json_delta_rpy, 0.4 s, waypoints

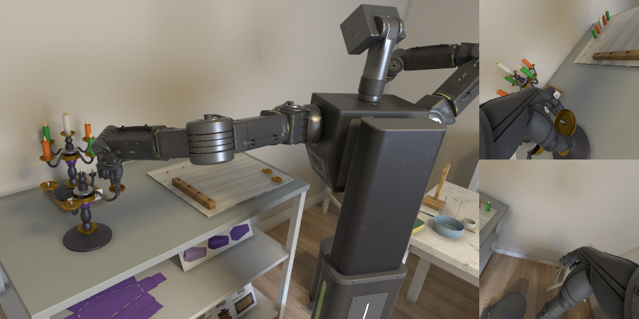R 482 -300 1184, 0 0 -100, 100 0 0, 81, tips 13 -10 103, 18 89 104, 3 90 105, -11 90 102, -24 88 86. L 174 669 1001, 0 -3 -100, -98 -17 0, 42, tips 12 -10 105, 21 -65 105, 6 -65 106, -9 -36 47, -18 -35 43. Base. Camera -803 594 1543, 87 -25 -42, -24 -97 9

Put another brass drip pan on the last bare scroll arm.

{"right": {"position": {"x": 0.7, "y": -0.8, "z": -0.3}}, "left": {"position": {"x": 7.3, "y": -12.1, "z": 20.0}, "rotation": {"roll": 0.7, "pitch": 0.1, "yaw": 0.2}, "grip": 0.71, "thumb": {"thumb_x": 0.4, "thumb_y": 6.1, "thumb_z": 0.0}, "index": {"index_x": -0.3, "index_y": -9.1, "index_z": 0.0}, "middle": {"middle_x": 0.0, "middle_y": -9.1, "middle_z": 0.0}, "ring": {"ring_x": 0.0, "ring_y": 1.0, "ring_z": 3.0}, "little": {"little_x": 0.0, "little_y": 0.5, "little_z": 2.5}}, "base": {"forward": -0.1, "left": 0.1, "turn_left": 0.0}}
